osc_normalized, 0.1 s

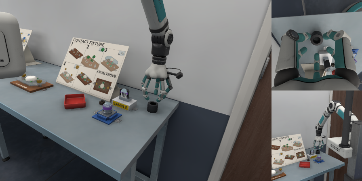R 670 51 80, 0 -1 -100, -74 67 0, 66, tips 0 -41 147, 39 -12 146, 25 33 147, -24 33 146, -39 -13 146. Base. Camera 119 -357 370, 67 64 -38, 71 -69 8

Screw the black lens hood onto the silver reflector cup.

[0.000, 0.000, -0.062, 0.000, 0.000, 0.000, 0.15, 0.000, 0.000, 0.000, 0.000, 0.000, 0.000, 0.000, 0.000, 0.000, 0.000, 0.000, 0.000, 0.000, 0.000, 0.000, 0.000, 0.000, 0.000]
